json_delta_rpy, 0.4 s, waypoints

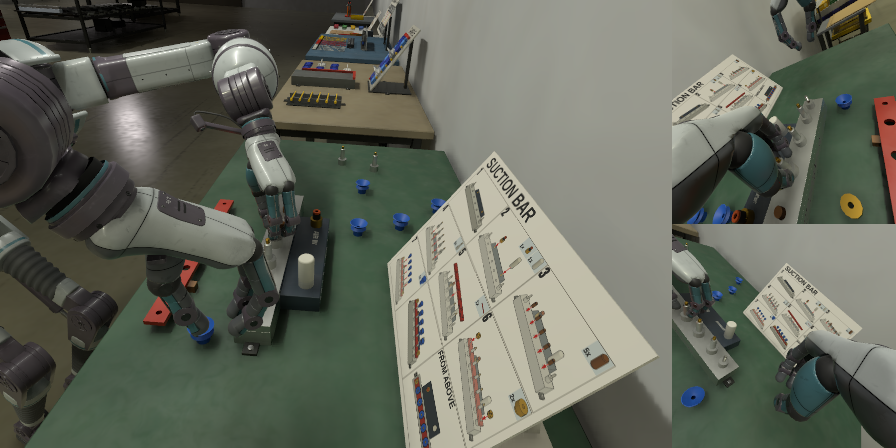R 868 -207 183, 0 0 -100, 81 59 0, 18, tips 21 39 153, 34 77 154, 9 77 154. L 774 103 91, 5 -3 -100, -82 57 -6, 20, tips 21 -38 153, 33 -78 154, 9 -79 155. Base. Camera 1069 -444 497, -25 80 -54, 94 33 5

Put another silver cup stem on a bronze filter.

{"right": {"thumb": {"thumb_x": 0.0, "thumb_y": -0.4, "thumb_z": 0.0}, "index": {"index_x": 0.0, "index_y": -0.1, "index_z": 0.0}, "middle": {"middle_x": 0.0, "middle_y": -0.1, "middle_z": 0.0}}, "left": {"position": {"x": 0.8, "y": 10.6, "z": 57.5}, "rotation": {"roll": 0.4, "pitch": 0.2, "yaw": 1.3}, "grip": 0.23, "thumb": {"thumb_x": 0.0, "thumb_y": 3.5, "thumb_z": 0.0}, "index": {"index_x": 0.1, "index_y": -2.8, "index_z": 0.0}, "middle": {"middle_x": 0.5, "middle_y": -2.5, "middle_z": 0.0}}, "base": {"forward": -0.1, "left": 0.0, "turn_left": 0.0}}
